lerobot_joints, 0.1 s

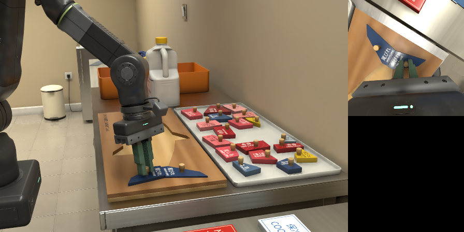R joints 20 31 98 -7 44 38, 462 -239 45, 9 -13 -99, -81 -59 0, 12. Torso joints 450. Base. Camera 372 -1033 417, 19 94 -30, 98 -20 -2
{"j1.pos": 20.4, "j2.pos": 30.8, "j3.pos": 98.2, "j4.pos": -7.1, "j5.pos": 43.6, "j6.pos": 38.5, "grip.pos": 11, "t1.pos": 450.3, "forward.pos": 0.0, "left.pos": 0.0, "turn_left.pos": 0.0}

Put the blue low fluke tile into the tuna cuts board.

{"j1.pos": 20.5, "j2.pos": 31.1, "j3.pos": 98.3, "j4.pos": -7.2, "j5.pos": 43.1, "j6.pos": 38.6, "grip.pos": 0, "t1.pos": 450.3, "forward.pos": 0.0, "left.pos": 0.1, "turn_left.pos": 0.0}
